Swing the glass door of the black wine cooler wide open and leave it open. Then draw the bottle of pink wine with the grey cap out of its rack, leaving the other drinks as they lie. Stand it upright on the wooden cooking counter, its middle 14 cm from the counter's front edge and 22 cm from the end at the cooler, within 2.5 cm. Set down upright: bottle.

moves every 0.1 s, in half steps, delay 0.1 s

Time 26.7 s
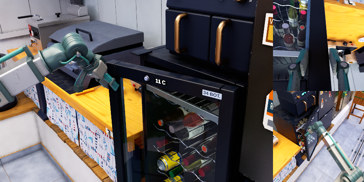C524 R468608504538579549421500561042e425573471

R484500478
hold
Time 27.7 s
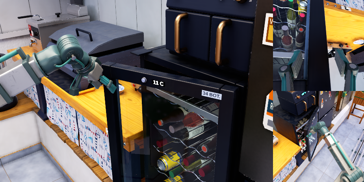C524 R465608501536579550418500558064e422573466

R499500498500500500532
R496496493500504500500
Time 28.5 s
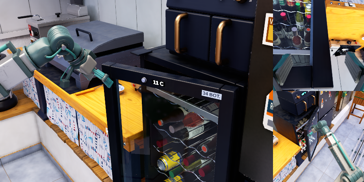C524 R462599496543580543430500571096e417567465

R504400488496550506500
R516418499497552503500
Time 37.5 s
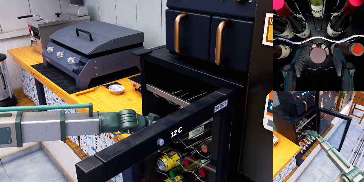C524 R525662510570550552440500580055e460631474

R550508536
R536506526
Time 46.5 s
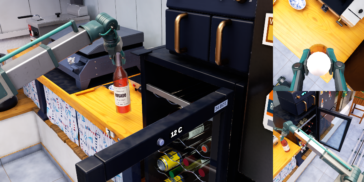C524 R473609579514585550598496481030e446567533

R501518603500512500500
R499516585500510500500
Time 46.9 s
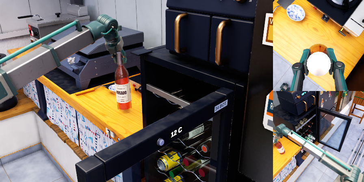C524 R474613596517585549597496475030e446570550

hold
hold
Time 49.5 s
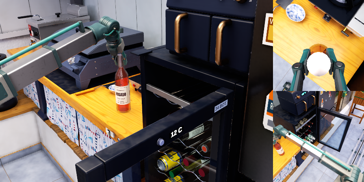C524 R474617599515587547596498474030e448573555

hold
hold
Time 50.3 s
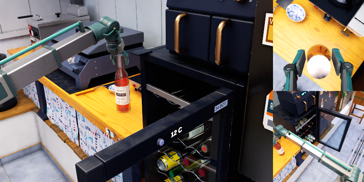C524 R474617599514587547596498474053e448573555

R496488489
R491476473
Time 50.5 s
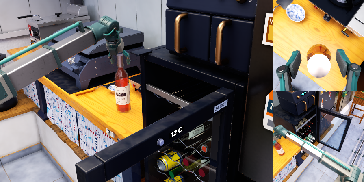C524 R474616598515587547596498474074e448573555

R488462458
R481448437
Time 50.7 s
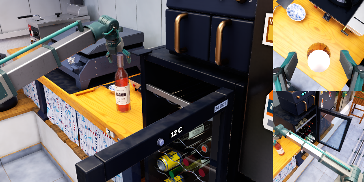C524 R473614596515587547596498474080e447572554

R475442420
R471440406
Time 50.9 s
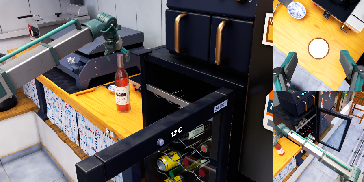C524 R472610591515587547596498474080e446569550

R467442395
R470450405
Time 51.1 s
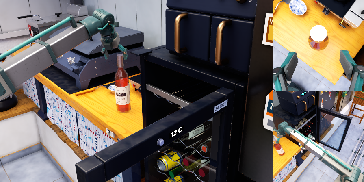C524 R469605584515587547596498474080e443565543

R474462424
R483476451
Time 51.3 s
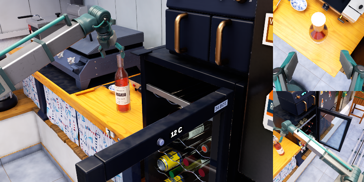C524 R467601576515587547596498473080e441561536

hold
hold
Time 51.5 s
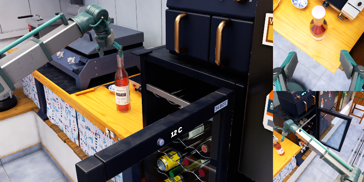C524 R465599572515587547596498474080e439559531

hold
hold
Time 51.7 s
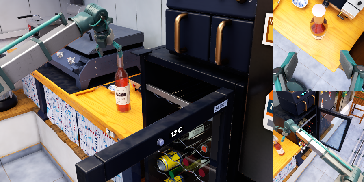C524 R465599571515587547596498474080e439559530

hold
hold
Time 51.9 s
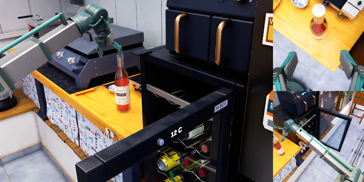C524 R465599571514587547596498474080e439559530

hold
hold
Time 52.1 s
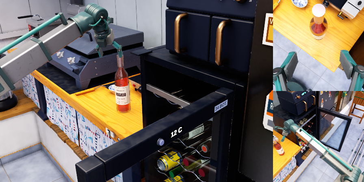C524 R465599571514587547596498474080e439559530

hold
hold
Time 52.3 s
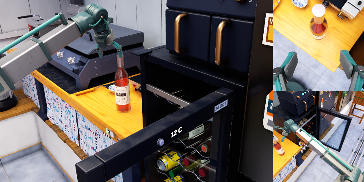C524 R465599571514587547596498474080e439559530

hold
hold
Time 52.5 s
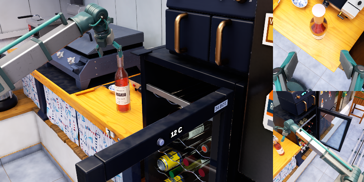C524 R465599571514587547596498474080e439559530

hold
hold
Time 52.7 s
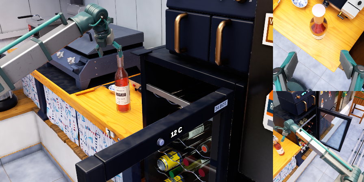C524 R465599571514587547596498474080e439559530

hold
hold
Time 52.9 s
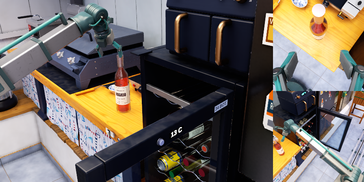C524 R465599571515587547596498474080e439559530

done
